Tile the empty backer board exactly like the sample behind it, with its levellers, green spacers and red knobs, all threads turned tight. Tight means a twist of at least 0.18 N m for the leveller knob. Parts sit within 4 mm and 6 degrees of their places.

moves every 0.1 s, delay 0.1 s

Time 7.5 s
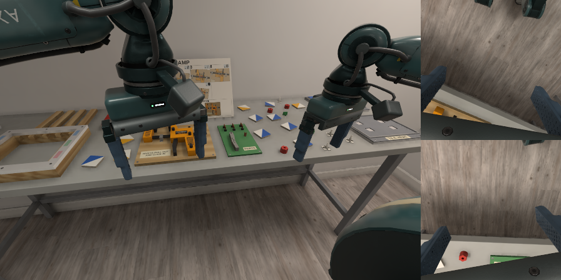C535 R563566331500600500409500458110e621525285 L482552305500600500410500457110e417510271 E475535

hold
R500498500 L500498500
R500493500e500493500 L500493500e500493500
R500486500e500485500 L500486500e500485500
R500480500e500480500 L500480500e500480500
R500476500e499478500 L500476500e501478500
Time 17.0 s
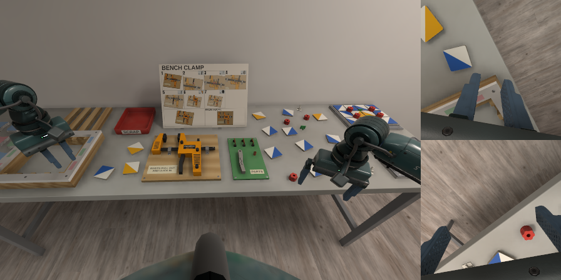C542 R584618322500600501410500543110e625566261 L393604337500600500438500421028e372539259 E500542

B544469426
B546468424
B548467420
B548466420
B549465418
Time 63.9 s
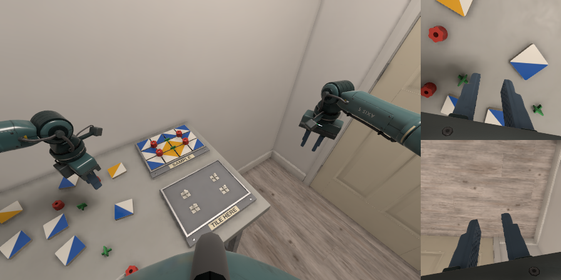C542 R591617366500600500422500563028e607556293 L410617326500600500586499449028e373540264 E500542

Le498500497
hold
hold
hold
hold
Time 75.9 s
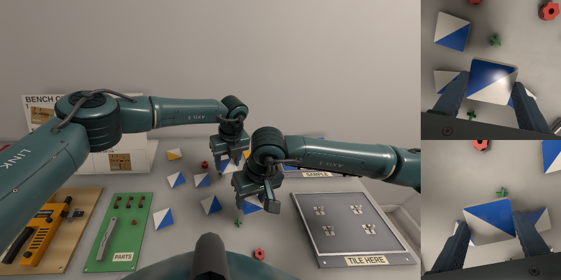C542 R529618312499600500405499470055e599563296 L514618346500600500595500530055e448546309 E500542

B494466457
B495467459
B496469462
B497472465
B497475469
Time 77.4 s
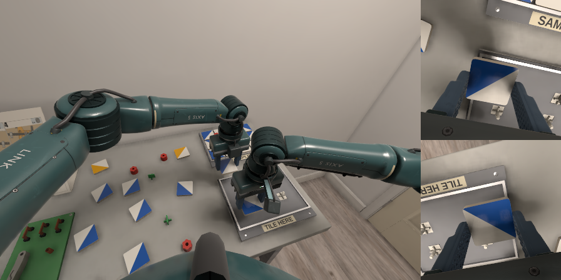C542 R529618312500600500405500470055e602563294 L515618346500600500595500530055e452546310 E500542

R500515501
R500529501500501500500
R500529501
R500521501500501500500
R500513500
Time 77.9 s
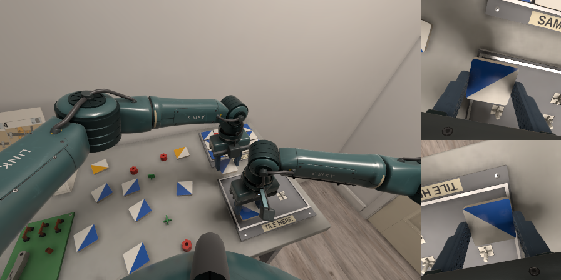C542 R529628312500600500404500471055e601567293 L515618346500600500595500530055e452546310 E500542

R500506500
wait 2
R500500500
hold
R500501500
R500507500
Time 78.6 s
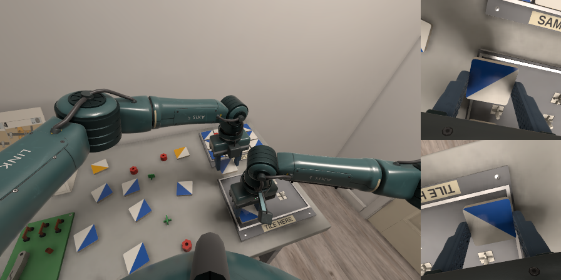C542 R529631312500600500404500471055e601568292 L515618346500600500595500530055e452546310 E500542

R500514499
R500515499
R500513500
R500510500
R499507500
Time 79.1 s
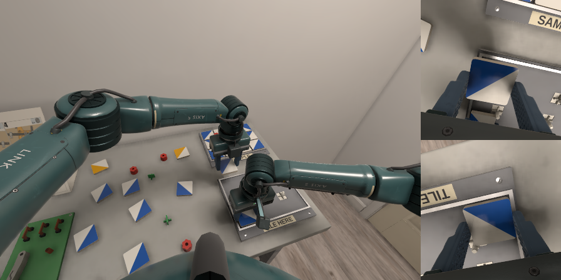C542 R529638312500600500404500471055e600571292 L515618346500600500595500530055e452546310 E500542

R499505500
R500503500
hold
hold
R500501500500500500511 L506512494
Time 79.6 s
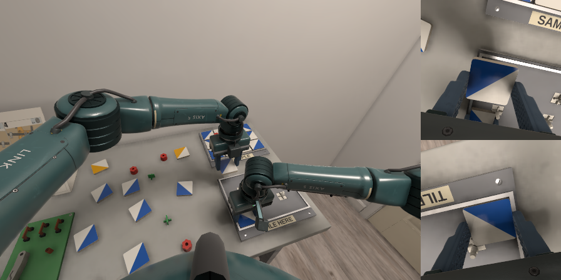C542 R529640312500600500404500471055e600572291 L515618346500600500595500530055e452546310 E500542

L511523488
L510523489
R500497500 L507517494
R500479500 L503511497
R500461499500502500500 L501506499
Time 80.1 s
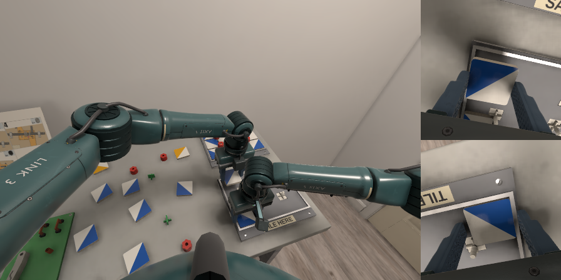C542 R529636312500600500404500471066e600570292 L519629342500600500595500530055e456552309 E500542

R498456495500513500500 L500502500
R496460492500525499500
R494473489499535499500
R492487487499542500500
R491496485500545500500
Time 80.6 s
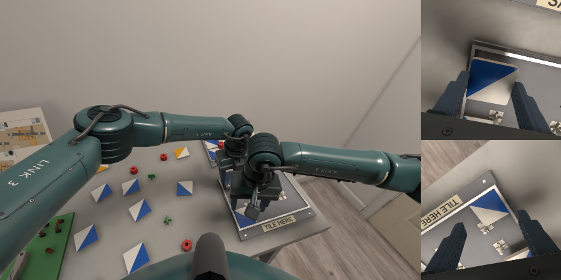C542 R527619308500600500401500514066e601566294 L519629342500600500595500530055e456552309 E500542

R491498485500546500500
R492500486500546500500
R492500486500545501500
R492500486500545501500
R492500487499543500500e492505502
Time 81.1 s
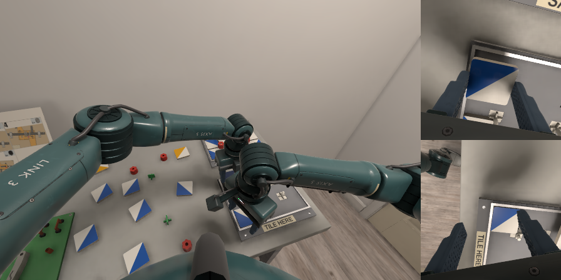C542 R522618300500600500447500585066e597572293 L519629342500600500595500530055e456552309 E500542

R493500489499536500500e493501503
R496500492500525500500e496503501
R498501495500514500500
hold
hold
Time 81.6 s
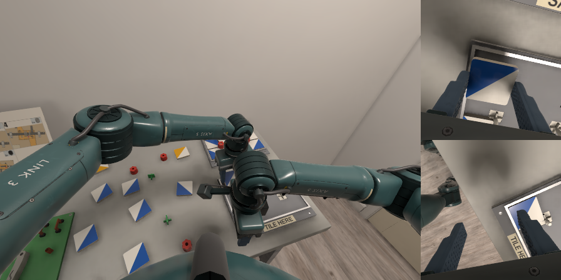C542 R519618296500600500493500600066e593575294 L519629342500600500595500530055e456552309 E500542

hold
L499507500
L499515500
L499516500
L500513500
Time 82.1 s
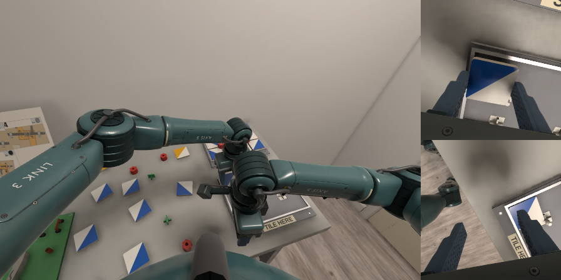C542 R519618296500600500493500600066e593575294 L518633342500600500595500530055e456554308 E500542

L500509500
L500507500
L500505500
L500504500
hold
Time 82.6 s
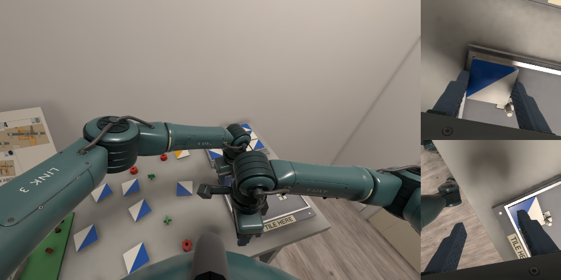C542 R520618296500600500493500600066e593575294 L518638342500600500595500530055e457557308 E500542

hold
hold
L500500500500500500511
hold
hold
L500496500
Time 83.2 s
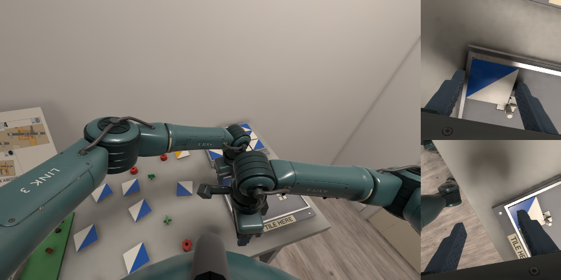C542 R520618296500600500493500600066e593575294 L518638342500600500595500530066e458557308 E500542

L500479500
L497460502500501500500
L486455506500504500500
L472460511500508500500
L457478517499511500500
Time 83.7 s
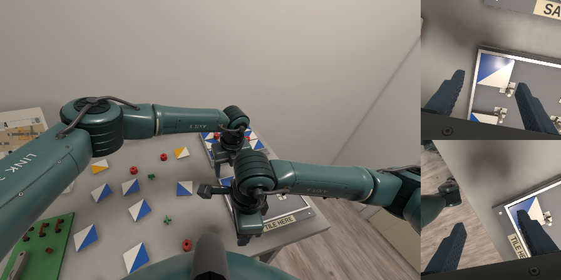C542 R519618296500600500493500600066e593575294 L514622344500600501597500526066e452549310 E500542

L447493522499514500500
L443500524500515500500
R497499503 L443500523500515500500
R484499514 L442500523500516500500
R469500526 L443501523500516500500
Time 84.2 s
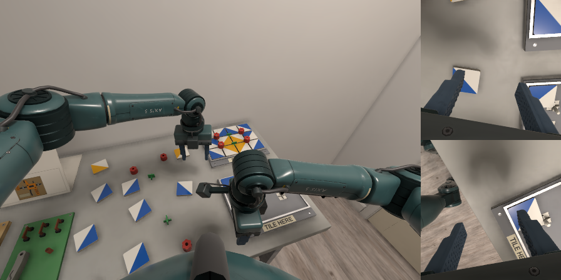C542 R518618297500600500493500600066e593575294 L484618356500600500600500499066e431545309 E500542

R459500534 L442501524500515501500
R455499538 L443500523500515501500
R454499539 L443500518500516500500
R454499539 L442501511500517500500
R453499539 L443501494500517500500
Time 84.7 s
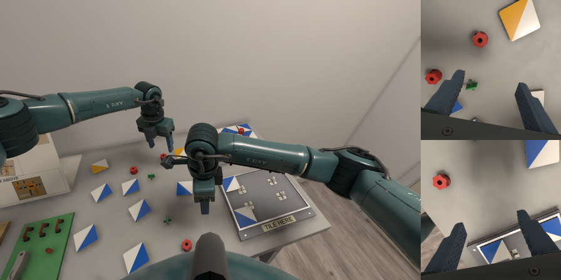C542 R495618317501600499493501600066e571573303 L452618367500600500595500469066e416546305 E500542

R455500537 L447500475500516500500
R463499530 L450499465500516500500e450490468
R474499522 L452499462500516500500
R487500512 L453499462500516501500
R496500504 L455500463499515501500
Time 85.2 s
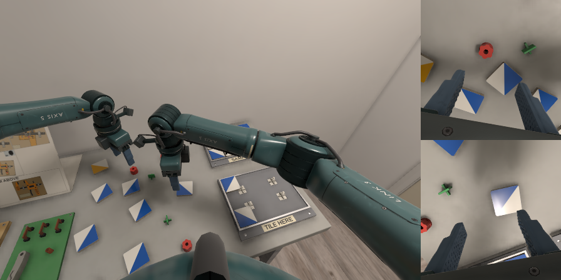C542 R476618333501600499493501600066e546566306 L424618351500600501581500441066e392543290 E500542

L463500469499512500500
L474500479500508500500
L486500490500504500500
L496500497
hold
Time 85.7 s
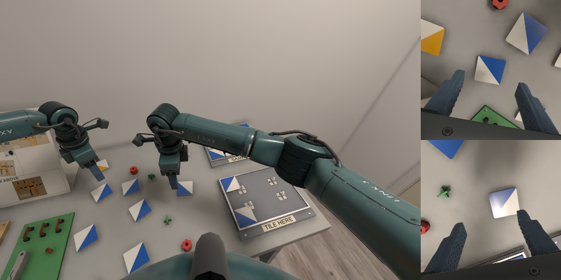C542 R475618333500600500493500600066e545566306 L409618339500600501570500429066e378542274 E500542

hold
R505514509 L495513494499499500500
R510528518 L490528488499499501500
R509539517 L491538490
R505544510 L495541494500499500500
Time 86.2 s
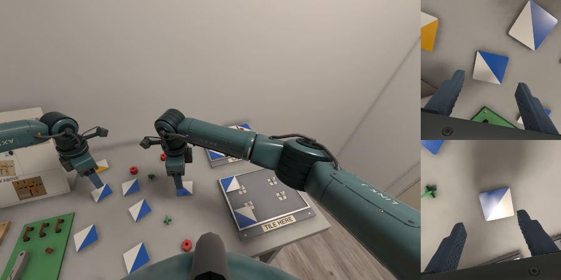C542 R478626338500600500493500600066e545568305 L407626336499600500571500429066e378544273 E500542

R502539504 L497536496
R500530501501501501500 L499528498
R499518500 L500517500
R500509501500500500500 L500508500e502499503
R500503500
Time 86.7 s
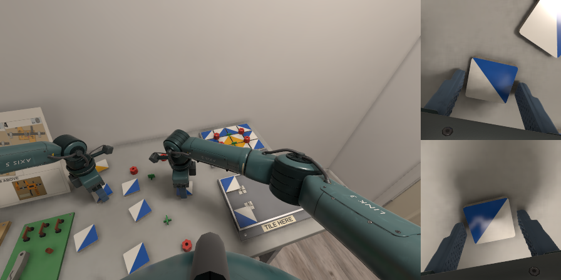C542 R479643340500600500494500600066e543574302 L405642334499600499571500430066e380550275 E500542

hold
L501500500
hold
L500500500
hold
R500501500
hold
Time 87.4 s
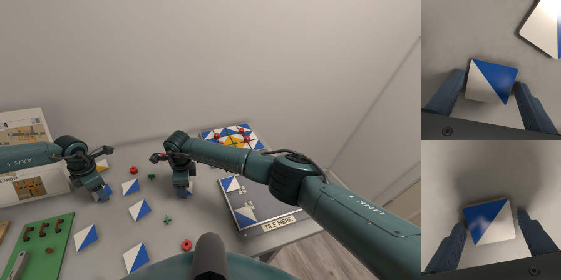C542 R479643340500600500493500600066e542574301 L406642335499600500571500430066e380550275 E500542

hold
hold
R500500500500500500460 L500500500500500499460
R500500500500500500460 L500500500500500499460
R500500500500500500460 L500500500500500500460
R500500500500500500460 L500500500500500500460
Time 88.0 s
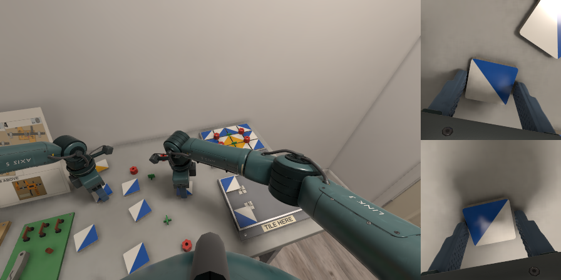C542 R479643340500600500493500600056e542574301 L405642335500600500571499430056e380550275 E500542

R500500500500500500490 L500500500500500500490
R500497500500500500490 L500497500500500500490
R501479500500500500490e504496504 L500480501500500500490
R501459500 L501460501
R506448500500502499500 L507450500500498500500
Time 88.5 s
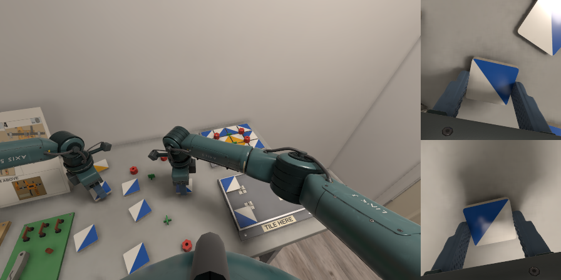C542 R479637339500600500493500600055e543574302 L406636335500600500571500430055e379548274 E500542

R514446502500506499500 L515450499500496500500
R532464506500514500500 L532466498500491500500
R550483509499521500500 L550485497500486500500
R560496511499525500500 L559496497500485500500
R561499512499526500500 L560499496500484500500e521499529
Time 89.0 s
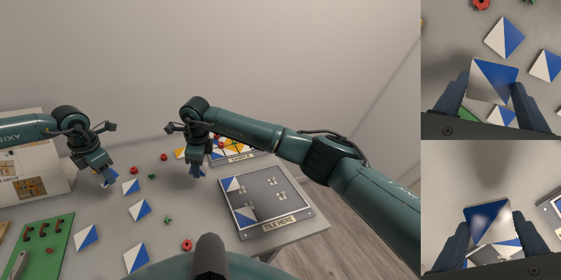C542 R496618343500600500518500598055e558567307 L423618334500600500582500442055e379542274 E500542

R560500511500526500500e546507490 L559500495500483500500e524498530
R559500510500525500500 L558500496500484500500e527500530
R560501511500525500500 L559500496500484499500e531504530
R560500510500525500500 L559500496500484499500e534504529
R560500504500526500500 L558500495500484500500e539503529
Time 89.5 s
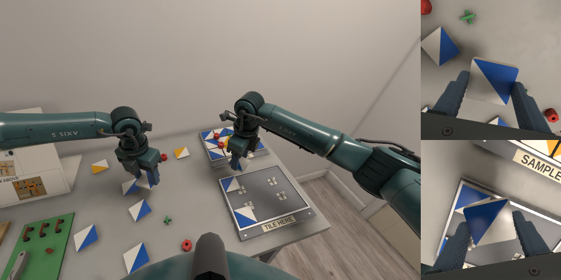C542 R530618349500600500563500578055e584569301 L455618331500600500595500470055e393543291 E500542

R559500497499526499500 L558500495500484500500e540502526
R559500488499526499500 L559499496500483499500
R554500481500524500500 L558499496500484499500
R544500482500520500500 L558500495500484500500
R530500487500514500500 L558500496501484500500
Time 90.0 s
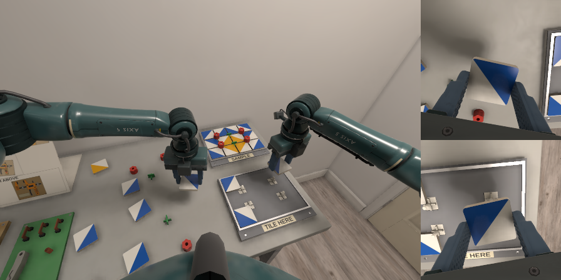C542 R563617343500600500593500536055e610568285 L491617329500600500600500504055e422545307 E500542

R515500493500507500500 L558500496500484500500
R505500498 L556500495500484500500
L545499496500487499500
L532499498501491499500
R499499500 L516500499
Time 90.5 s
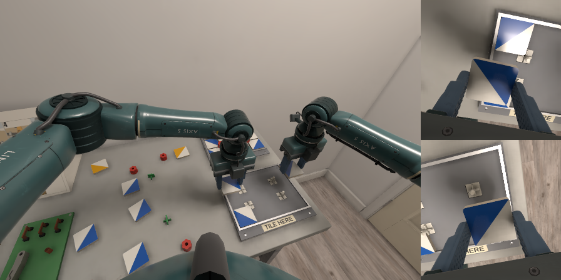C542 R567617341500600500595500530055e613568282 L516617327500600499596500528055e444547310 E500542

L505500500500499500500
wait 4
L499500500
hold
L499500500
hold
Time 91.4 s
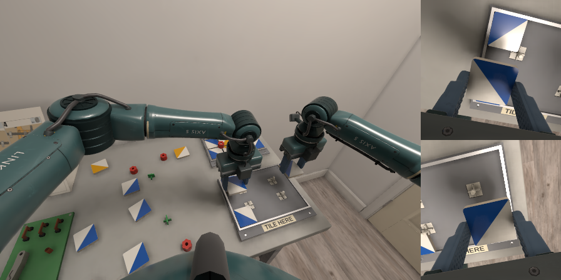C542 R567617341500600500595500530055e613568282 L519617327500600500595500530055e448548310 E500542

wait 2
R502515499499501500500
R504530498
R503530498500501500500
R501521499
R500512500
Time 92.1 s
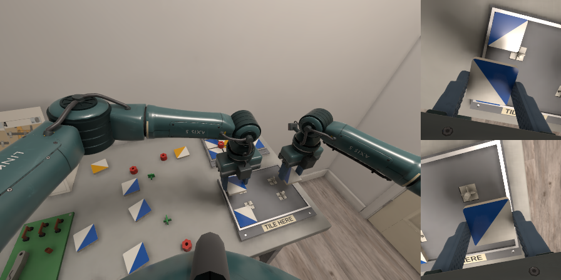C542 R568627340500600499596500529055e613571280 L519617327500600500595500530055e448548310 E500542

R500507500
hold
hold
hold
R500507500
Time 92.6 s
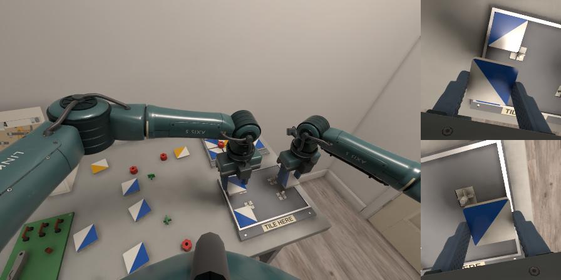C542 R568631340500600500596500529055e612572280 L519617327500600500595500530055e448548310 E500542

R500514500
R500515499
R500512499501500500500
R499510500
R500507500
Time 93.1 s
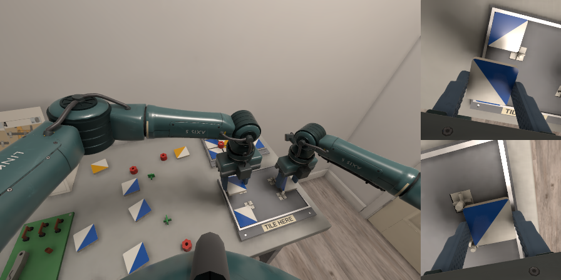C542 R568637340500600500596500529055e612574279 L519617327500600500595500530055e448548310 E500542

R500505500
R500503500
R500502500
hold
hold
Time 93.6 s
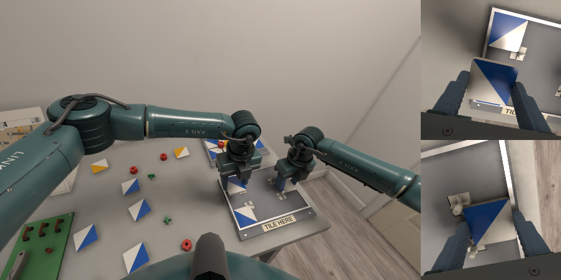C542 R568639340500600500596500529055e611575279 L519617327500600500595500530055e448548310 E500542

R500500500500500500511 L506513500
L511525500
L510525500
R500497500 L506518500
R500483500 L503511500
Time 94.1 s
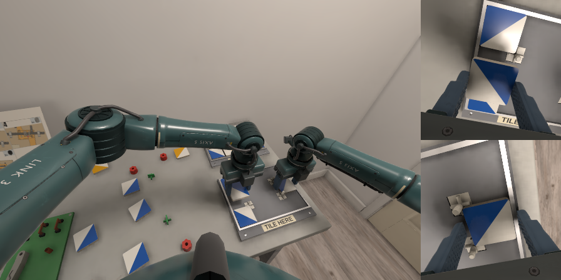C542 R568639340500600500596500529066e611575279 L522626327500600500595500530055e452553309 E500542

R500468500 L501506500
R499459502500502500500
R497458505499506500500
R493467517499517500500
R488482527500527500500
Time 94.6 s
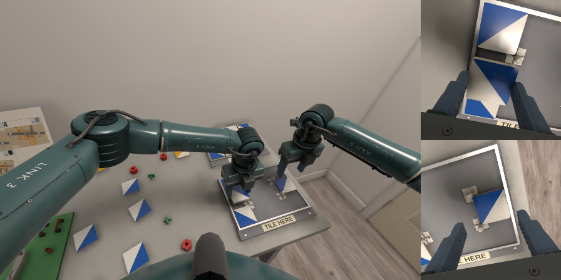C542 R567619344500600500599500516066e611569284 L523629328500600500595500530055e454555309 E500542

R488491527500526500500
R491498520500519500500
R495500510500510500500
hold
hold
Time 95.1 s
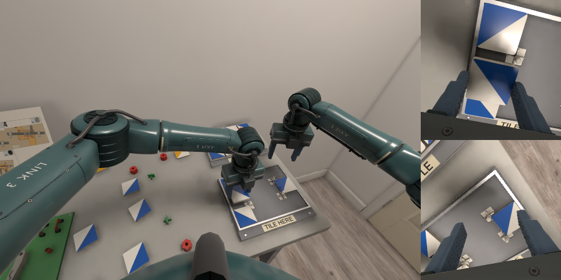C542 R563617353500600500599500486066e603569290 L523629327500600500595500530055e454555309 E500542

hold
R501501500500500500500 L500508500
L500515500501499499500
R500500500 L500516500
L499513500500500500500
L500510500
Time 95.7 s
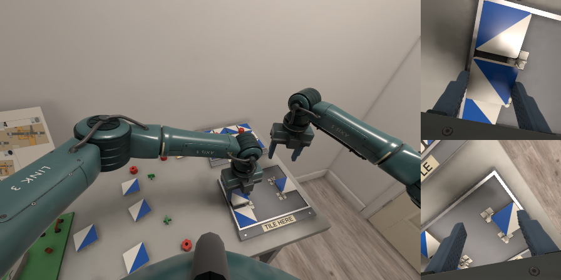C542 R563617352500600500599500486066e604569290 L523634328501600501595499531055e454557308 E500542

L501507500
L500505500
L499504500
hold
hold
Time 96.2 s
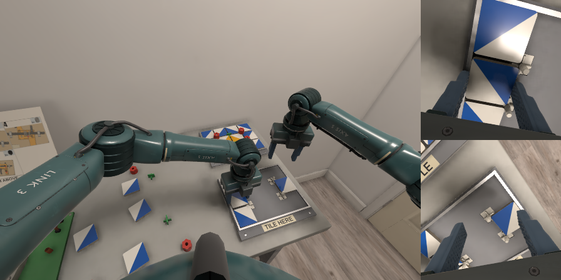C542 R563617353500600500599500486066e604569290 L523638327501600500595499530055e455560307 E500542

hold
L500500500500500500511
hold
hold
L500497500
L500479500
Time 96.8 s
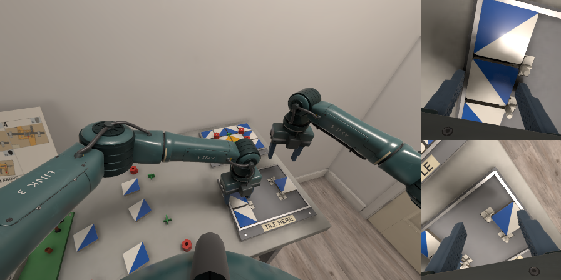C542 R563617353500600500599500486066e604569290 L523638328501600500595499530066e455560307 E500542

R498500499 L498461500
R484500493 L487455500500501500500
R470500487 L472459500500503500500
R470500488 L455475500500505500500
R478500492 L445493500499506500500
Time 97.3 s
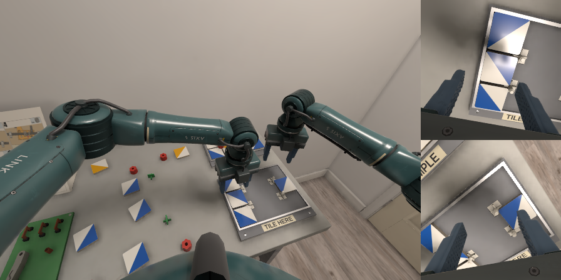C542 R556617350500600500599500486066e601570291 L517619327501600501596499528066e445549310 E500542

R489501496 L441501500499507501500e445492492
L440501500500507501500e446490488
R500500499 L439500500500506500500
L439501499499506500500
L439501500500507501500
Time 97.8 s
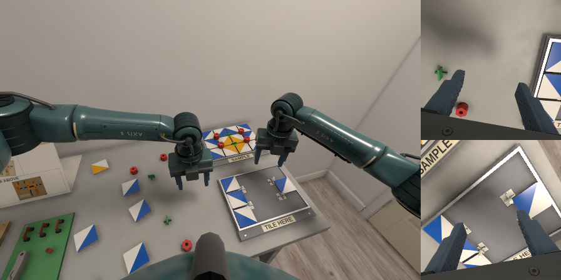C542 R550618347500600500599500486066e599572292 L485618327501600501599499517066e415545305 E500542

L440501500500507501500
L440500500500506501500
L440500500500506501500
L440501499499507500500
L439501499499507500500e468494464
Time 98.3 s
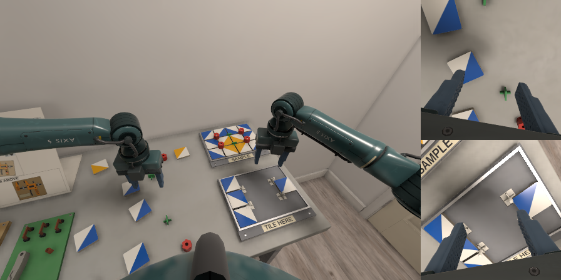C542 R550618347500600500599500486066e600572292 L451618327500600501600499504066e390543288 E500542

L441501500500506501500
L440500501500506501500
L439500499500507501500
L440500499500507500500
L440500500500507500500
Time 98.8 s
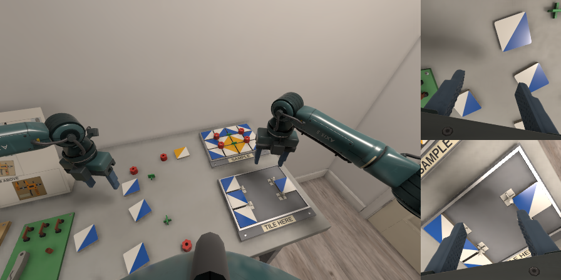C542 R550618347500600500599500486066e600572292 L418618326501600501600500491066e375542268 E500542

L441501500500507501500
L440500499500507501500
L443500499500506500500
L454500500500505500500
L467500500500504501500
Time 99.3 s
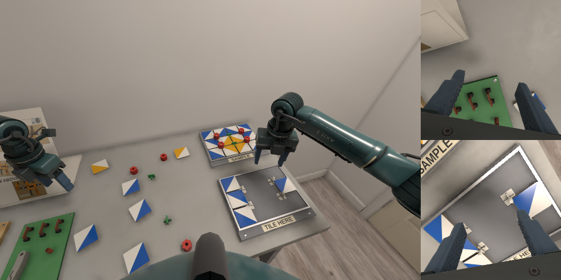C542 R550618347500600500599500486066e600572292 L384619325501600501598499479066e370542255 E500542

L483500500
L495500500
hold
hold
hold
hold
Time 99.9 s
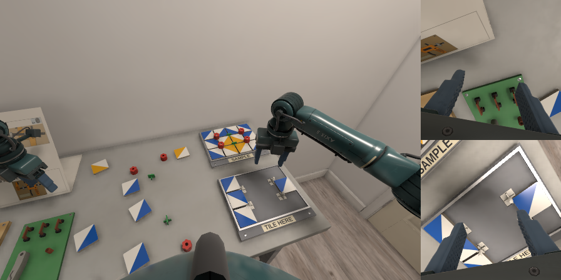C542 R550618347500600500599500486066e600572292 L375619325500600501597500476066e370542253 E500542

L501500501
L502500501
L501500500
hold
hold
B500502503
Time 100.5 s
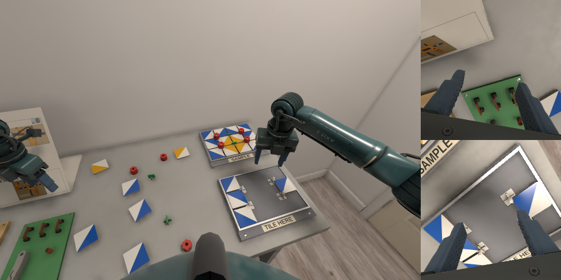C542 R550618347500600500599500486066e600572292 L376619325500600501597500476066e370542254 E500542

B501506510
B502511521
B502517532
B502522541
B502527549
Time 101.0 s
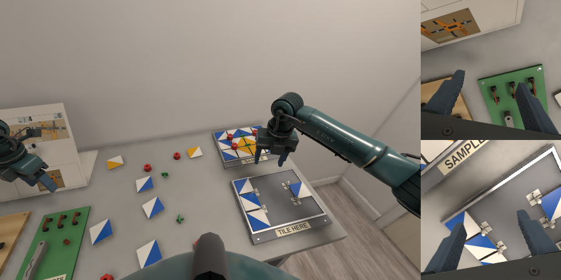C542 R550618347500600500599500486066e602572290 L375618325500600501597500476066e371542256 E500542

R499500500 B503530556
B503533561
B503534563
B503535565
B503534565
